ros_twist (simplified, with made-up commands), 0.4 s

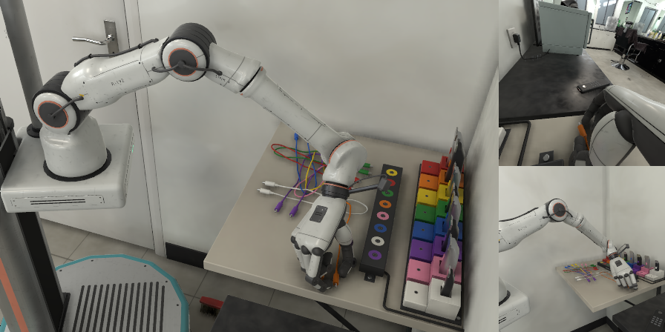R 674 -363 -3, 25 -34 -91, -80 -60 0, 14, tips 25 42 154, 25 91 156, 9 62 106, -14 57 94, -30 56 85. Base. Camera 391 -1119 919, 8 79 -61, 100 -9 2

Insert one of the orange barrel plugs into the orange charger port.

twist: {linear: {x: 0.001, y: 0.000, z: 0.003}, angular: {x: 0.00, y: 0.00, z: 0.00}}
gripper: {position: 0.007}
thumb: {thumb_x: 0.000, thumb_y: 0.013, thumb_z: 0.000}
index: {index_x: 0.000, index_y: -0.012, index_z: 0.002}
middle: {middle_x: 0.000, middle_y: 0.000, middle_z: 0.000}
ring: {ring_x: 0.000, ring_y: 0.000, ring_z: 0.000}
little: {little_x: 0.000, little_y: 0.000, little_z: 0.000}
cmd_vel: {linear: {x: 0.000, y: 0.000}, angular: {z: 0.000}}
